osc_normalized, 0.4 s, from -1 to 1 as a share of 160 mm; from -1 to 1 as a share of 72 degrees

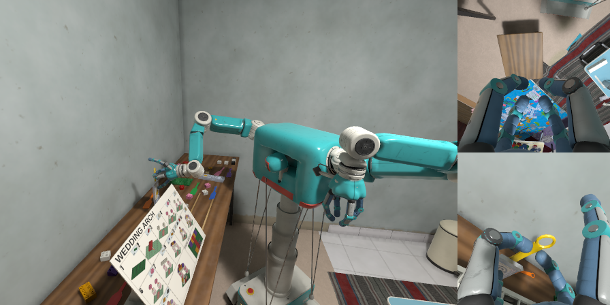R 618 -326 253, 76 -62 -21, -63 -77 0, 10, tips 0 -11 110, 76 0 122, 0 12 112, -76 0 122. L 286 413 360, 0 0 -100, -62 -78 0, 23, tips 0 18 123, 18 0 123, 0 -18 123, -18 0 123. Base. Camera 805 667 710, -49 -80 -33, -86 51 3

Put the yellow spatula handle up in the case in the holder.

[0.006, -0.004, -0.182, 0.008, 0.010, 0.005, 1.00, 0.000, 0.000, 0.000, 0.000, 0.000, 0.000, 0.000, 0.000, 0.000, 0.000, 0.000, 0.000, 0.000, 0.000, 0.000, 0.000, 0.000, 0.000, 0.63, 0.000, 0.000, 0.000, 0.000, 0.000, 0.000, 0.000, 0.000, 0.000, 0.000, 0.000, 0.000, 0.000, 0.000, 0.000]
